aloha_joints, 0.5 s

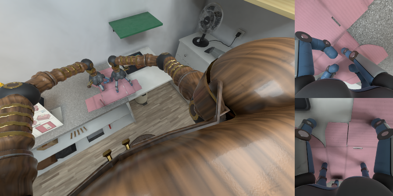R joints 26 65 -94 70 67 -77 -89, 768 -118 18, 0 0 -100, -71 70 0, 195, tips 0 -110 179, 110 0 179, 0 110 179, -110 0 180. L joints 14 80 -114 59 94 -64 -46, 802 64 38, -1 -1 -100, 3 100 -1, 15, tips 0 1 179, 34 0 132, 0 -34 132, -34 0 132. Torso joints 523. Base. Camera 93 -34 848, 40 -24 -88, -51 -86 0
[0.241, 1.391, -1.997, 1.028, 1.646, -1.109, -0.794, 0.08, 0.000, 0.001, 0.179, 0.034, 0.000, 0.132, 0.000, -0.034, 0.132, -0.034, 0.000, 0.132, 0.459, 1.130, -1.647, 1.214, 1.169, -1.350, -1.551, 1.00, 0.000, -0.110, 0.179, 0.110, 0.000, 0.179, 0.000, 0.110, 0.179, -0.110, 0.000, 0.180, 0.523, 0.000, 0.000, 0.000]

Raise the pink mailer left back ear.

[0.289, 1.421, -1.990, 1.089, 1.632, -1.130, -0.781, 0.07, 0.000, -0.001, 0.178, 0.034, 0.000, 0.132, 0.000, -0.034, 0.132, -0.034, 0.000, 0.132, 0.454, 1.126, -1.663, 1.216, 1.144, -1.344, -1.527, 0.95, 0.000, -0.110, 0.179, 0.108, -0.001, 0.179, -0.004, 0.106, 0.180, -0.105, 0.003, 0.181, 0.521, 0.000, 0.000, 0.000]
